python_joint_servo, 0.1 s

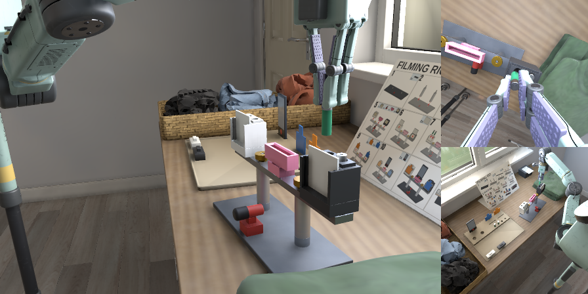R joints 68 112 -87 54 -73 105 -39, 720 -390 273, 0 0 -100, 48 -88 0, 12. Torso joints 602. Base. Camera 464 -926 376, 17 94 -29, 98 -19 -5
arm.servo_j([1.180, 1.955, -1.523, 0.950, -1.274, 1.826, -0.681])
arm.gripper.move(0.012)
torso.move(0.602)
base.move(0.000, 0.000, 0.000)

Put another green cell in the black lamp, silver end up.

arm.servo_j([1.197, 1.928, -1.533, 0.981, -1.289, 1.793, -0.681])
arm.gripper.move(0.000)
